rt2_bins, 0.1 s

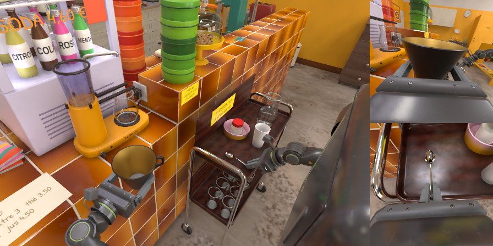R 314 -427 756, 65 1 -76, 2 -100 0, 8. L 531 -2 941, 17 -98 4, -98 -17 6, 93. Camera 181 255 1472, 45 -64 -62, -79 -61 4

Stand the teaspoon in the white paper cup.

0 128 128 140 127 129 128 255 128 128 128 128 128 128 60
